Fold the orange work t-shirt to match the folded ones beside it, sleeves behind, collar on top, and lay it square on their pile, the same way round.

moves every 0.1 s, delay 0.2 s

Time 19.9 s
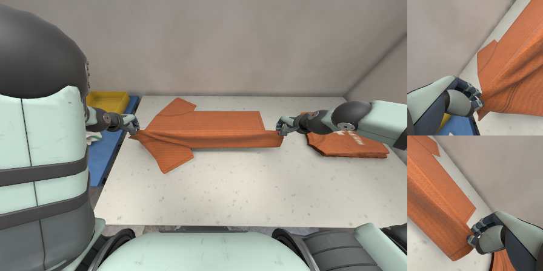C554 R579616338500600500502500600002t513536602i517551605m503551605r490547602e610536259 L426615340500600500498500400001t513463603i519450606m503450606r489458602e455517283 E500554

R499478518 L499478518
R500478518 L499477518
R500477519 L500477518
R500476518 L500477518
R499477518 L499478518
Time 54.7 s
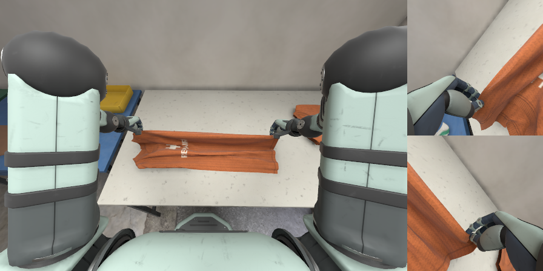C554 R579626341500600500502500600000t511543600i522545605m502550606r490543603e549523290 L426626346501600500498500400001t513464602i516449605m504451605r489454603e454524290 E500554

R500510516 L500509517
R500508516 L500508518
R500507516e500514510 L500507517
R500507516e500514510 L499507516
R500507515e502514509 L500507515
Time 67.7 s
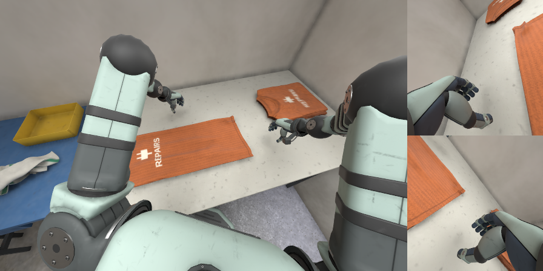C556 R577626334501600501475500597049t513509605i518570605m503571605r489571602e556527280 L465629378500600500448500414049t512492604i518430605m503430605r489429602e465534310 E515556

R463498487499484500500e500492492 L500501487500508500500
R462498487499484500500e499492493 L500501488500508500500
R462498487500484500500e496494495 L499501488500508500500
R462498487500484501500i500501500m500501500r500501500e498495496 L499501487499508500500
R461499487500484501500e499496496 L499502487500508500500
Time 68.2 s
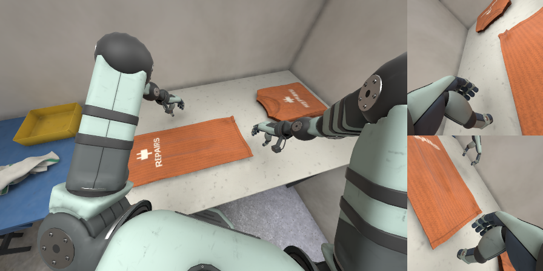C556 R557625328501600500449500586050t513508605i518570605m503571605r489571602e553522276 L465629373500600501437501422050t512492604i518429605m503429605r489429602e463533310 E515556

R461499487500483500500e500496496 L500502488500508500500
R461499487500483500500e499497497 L500503488500508500500
R461499488500483500500t500499500e501498498 L499503488500508500500t500501500i500499500m501499500r500499500
R462501487500484500500e496501501 L499504488500508500500
R461501487500484501500e495502502 L499504488500508500500m500499500
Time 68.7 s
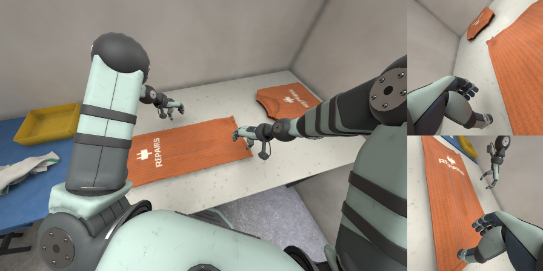C556 R537625322501600500426500567051t513508605i518571605m503571605r489572602e552519273 L465631367500600500427500432050t512492604i518429605m503429605r489429602e462534311 E515556

R461501487500484501500e495503503 L500505488500508500500
R462501488500483500500i500501500m500501500r500501500e499504504 L500505489500508500500
R464502488500484500500e502506506 L500506490500508500500
R464503488500485500500e499507507 L500506490499508500500
R464504488500485501500e494509508 L500507491499507500500
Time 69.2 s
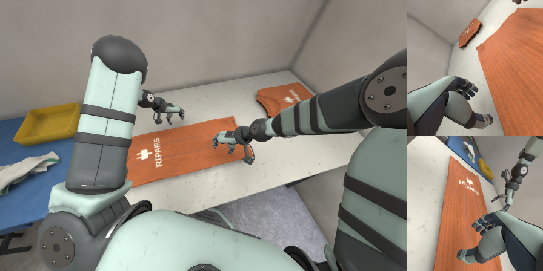C556 R517626316501600500409501542052t513507605i518572605m503572605r489572602e550519273 L464634362500600501418500443052t512493604i518428605m503428605r489428602e460535312 E515556

R465505488500485500500t500499500e495511510 L500507492500507500500t500501500
R466506489500485500500e500513512 L500507493500507500500
R467507489500486500500e499514513 L500507493500507500500
R470508490500486501500e497517513 L501508494500507500500
R471509490500487501500e494517513 L500508495500507500500i500499500m500499500r501499500
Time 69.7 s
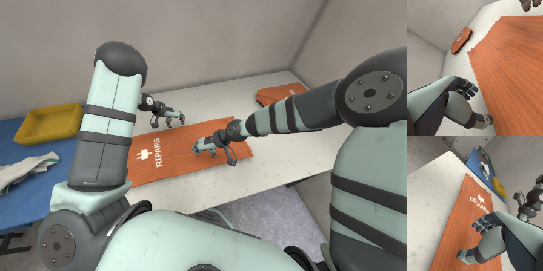C556 R499628311501600500401501516053t513507605i518572605m503572605r489572602e549523277 L464638358500600500411500454052t512493604i518428605m503428605r489428602e459538314 E515556

R473511491500488500500e493518513 L500508495500506500500
R475513491500488500500e493520514 L501507496500506500500
R478515492500488500500e494523514 L501507497500506500500
R482516493500489501500i500501500m500501500r500501500e496523513 L501506498500505500500
R486518494500490501500e497525513 L501506498500505500500
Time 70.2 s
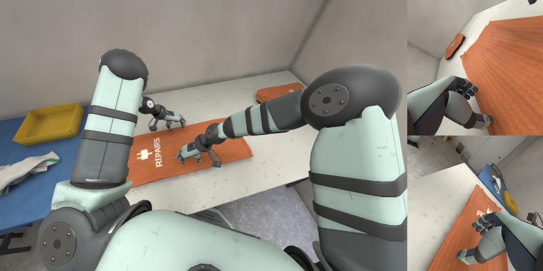C556 R484635307500600500400500493053t513507605i518572605m503572605r489572602e545532284 L464642356500600500406500465053t512494604i518428605m503427605r490427602e457542316 E515556

R489519495501491500500e499526513 L501506498500504500500
R494518497501492500500e501524511 L500505498500504500500
R497516498500493500500e502521509 L500504498500504500500
R499510499500496500500e501515506
hold
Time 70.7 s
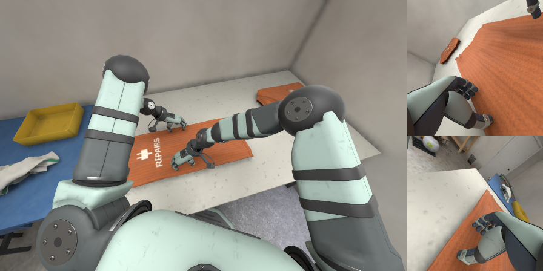C556 R478644305500600500403500476054t513507605i518573605m503573605r489573602e544544290 L464645355500600500404500473053t512494604i518428605m503427605r490427602e456546318 E515556

hold
hold
hold
R501499499
R502499499 L501500499
hold
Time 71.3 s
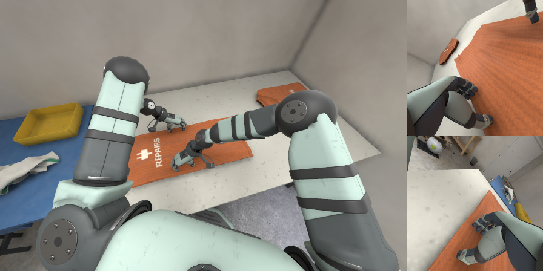C556 R478646305500600500403500474054t513507605i518573605m503573605r489573602e544547291 L464646355500600500403500474053t512494604i518428605m503427605r490427602e456547318 E515556

L502499499
hold
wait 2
R501501499 L500500498
R501502499e504507503 L500502498
R501503499e506509504 L500504499
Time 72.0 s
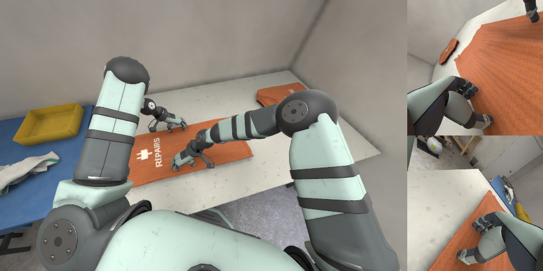C556 R478646305500600500403500474054t513507605i518573605m503573605r489573602e545547291 L464646356500600500403500474053t512494604i518428605m503427605r490427602e456547318 E515556

R501504499e505508503 L501505499
R501505499e501507502 L501504499
R500505498e500507502 L501504498
R500504499 L501504499
R501504499 L501504499
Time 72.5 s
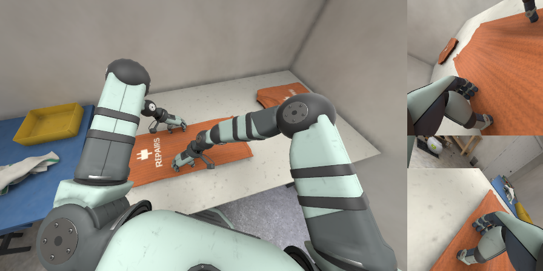C556 R478648305500600500403500474054t513507605i518573605m503573605r489573602e546550292 L464648355500600500403500474053t512494604i518428605m503427605r490427602e456548319 E515556

hold
Rt500500499 Lt501501500
Lm501499501
Li499499501
hold
Lm501498501
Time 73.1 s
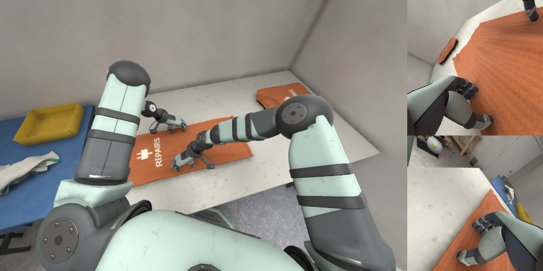C556 R478648306500600500403500474055t513505604i518572605m503572605r489573602e546551293 L464649356500600500403500474054t512494604i518428605m503428605r490427602e455549320 E515556

Rt500502500i500499500m500500501r500499500 L500503499t500499500m500500501r500501500
R500503499t500503501m500499501r500498500 L499503499t500498500r500503500
Rr500499500 L499503498t500490500i500503500m500503500r500505500
R499503498i500499500r500497500 L498503498t501479498i500509499m500506499
R499503498t500513500i500494500m500497500r500494500 L497503498t502469493i500517498m500510498r500503500
R498503498t501524497i500488499m500494499 Lt503470491i500519497m500512498r500504500
Rt503535491i499482497m500491498 L497502498t502481494i500515497m500511499r500507500
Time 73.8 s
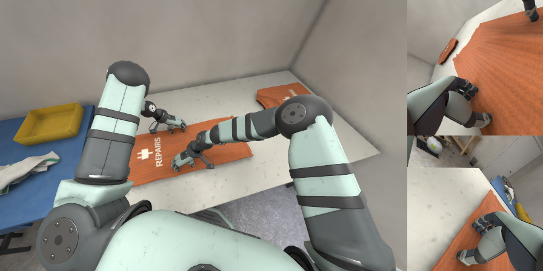C556 R477648306500600500403500474053t513506605i518571605m503571605r489572602e546551293 L464649356501600500403501474045t512487604i518430606m503430605r490431602e455549320 E515556

R499504498t503531490i499481496m500489498r500495500 L497502498t500495499i500507499m500505500r500505500
R499503498t502517494i500487497m500491499r500493500 L497501498t499508504i500500501m500501501r500504500
R499502498t500504499i500493499m500495500r500495500 L497501498t498520506i500494502m500495502r500499500
R500502498t499492504i500499501m500499501 L497501498t498517505i500497501m500499502r500503500
R500502498t498483505i500505502m500503502r500501500 L497502498t499517503i500495501m500497501r499500500
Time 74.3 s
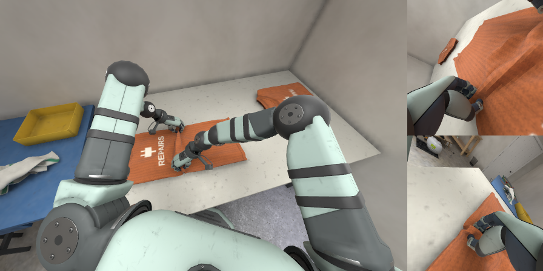C556 R476649305500600500403500474008t515537598i517556603m503559603r489563602e545551293 L463649355501600500403501474008t514464600i518444604m503442603r490438602e454549320 E515556

R499502498t498484505i500504502m500501502r500499500e501506502 L497502498i500497501m500500501r500503500
Rt499485504i501505502m500501502 Lt500508501r500501500
R499503498t499492502m500502501r500499500 L497502498t500503501m500500501
R499503498t500498501i500501501m500501501r500497500 L497503498t500496500i500502500m500504500r500502500
Rt501506499i500498500m500499500r500494500 L496503498t501490498i500505499m500502499r500505500
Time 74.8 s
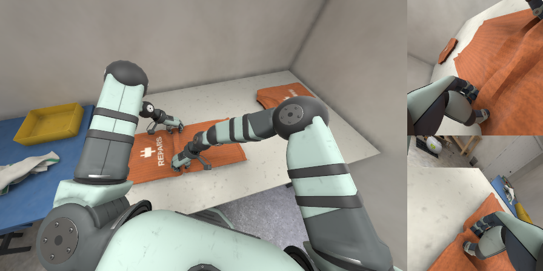C556 R475649305500600500403500474023t513523604i517557605m503558605r489560602e545552293 L462649355501600500403501474031t513484605i518440605m503439605r490440602e454549320 E515556

R499504499t501514497i500494499m500497500r500493500 L496503498t502479494i500512497m500506498r500506500
R499504499t502521494i500490497m500495499 Lt503470488i499517494m501508497
R499503498t503527489i499485495m500493498 L497502498t503473489i499516495m501508498r500503500
R500503498t503523489i499486495m500493498r500497500 L497501498i499512496m500506499r500503500
R500502498t503521490i499487495m500494498 L497500498t502484493i500513496m500505499r500504500
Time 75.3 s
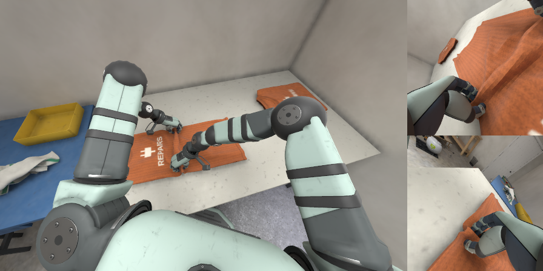C556 R474649304500600500403500474012t513530603i518553605m504555604r489554602e544552293 L461649355500600500403500474007t514467600i517449603m503445603r490445602e453550320 E515556

R500502498i500487495r500497500e501506502 Lt502483492i500514495m500506499r500504500
R499502498t503521489i500486495m500494498r500497500 L497501499t502482491i500515494m500507498r500504500
R499502498t503522488r500497500 L497501498i500516494m500507498r500504500
R498502498i499485494m500493498 L497501498t502481490m500507498
R498502498r500497499 L497501498r500503499
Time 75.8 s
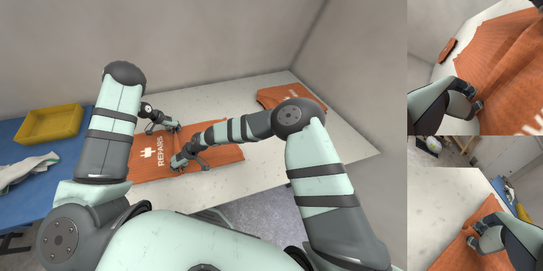C556 R473649304500600500403500474004t513535602i518551604m503552603r489552603e545553293 L460649355500600500403500474002t514464601i517449604m503448604r490449603e452550320 E515556

Rt503523488i499484494 L497502498t502480490i498517494m501507498r500503499
R499502498m501493498 L497502498r500503499
R499502498r501498500 Lm500508497r500503499
Rr501497500 L498502498t502478489i497518493r500504500
Rt503524487m500493497 Lm500508497
